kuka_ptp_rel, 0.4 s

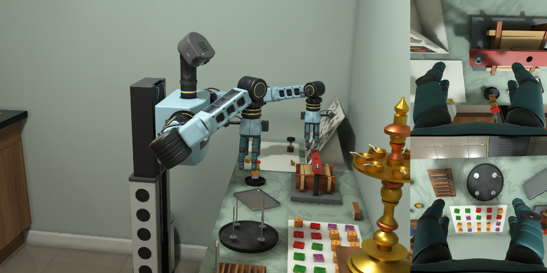R joints 134 84 -98 125 -64 116 137, 319 -328 294, 0 0 -100, 0 100 0, 112, tips 19 -66 131, 19 66 131, -19 66 131, -19 -66 131. L joints 87 50 -73 87 -93 104 -52, 525 273 183, 0 0 -100, 2 -100 0, 112, tips 19 65 131, 19 -65 131, -19 -65 131, -19 65 131. Torso joints 648. Base. Camera 441 -1689 776, -18 94 -29, 98 19 0

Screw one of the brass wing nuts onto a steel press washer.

L: PTP_REL {A1 0.72, A2 4.53, A3 1.55, A4 1.94, A5 1.05, A6 2.07, A7 17.65}
L: GRIP(78.0)
L: SET_thumb({thumb_x 0.0, thumb_y -17.0, thumb_z -0.8})
L: SET_index({index_x 0.0, index_y 14.4, index_z -0.8})
L: SET_middle({middle_x 0.0, middle_y 14.4, middle_z -0.8})
L: SET_ring({ring_x 0.0, ring_y -14.4, ring_z -0.8})
